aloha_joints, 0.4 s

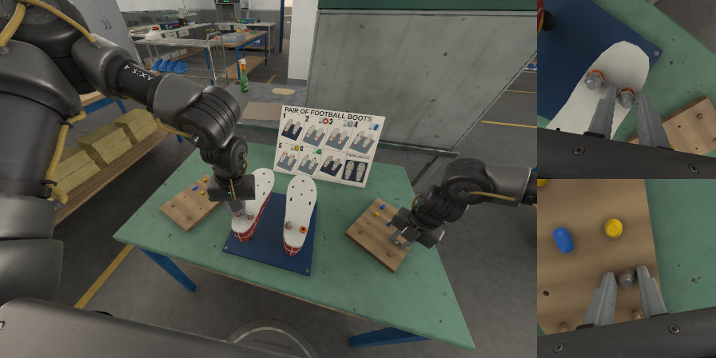R joints 101 49 -122 110 -65 -1 9, 468 -364 31, 0 0 -100, -65 -76 0, 25. L joints 120 21 -115 128 -63 14 -152, 410 150 169, 0 0 -100, -22 97 0, 24. Torso joints 675. Base. Camera 131 13 594, 70 12 -71, 16 -99 0
[2.086, 0.362, -2.000, 2.241, -1.095, 0.239, -2.656, 0.22, 1.764, 0.859, -2.138, 1.925, -1.135, -0.024, 0.155, 0.23, 0.675, 0.000, 0.000, 0.000]

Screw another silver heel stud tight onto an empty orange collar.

[2.076, 0.372, -1.980, 2.243, -1.113, 0.239, -1.683, 0.22, 1.767, 0.860, -2.137, 1.926, -1.137, -0.023, 0.157, 0.23, 0.674, 0.000, 0.000, 0.000]
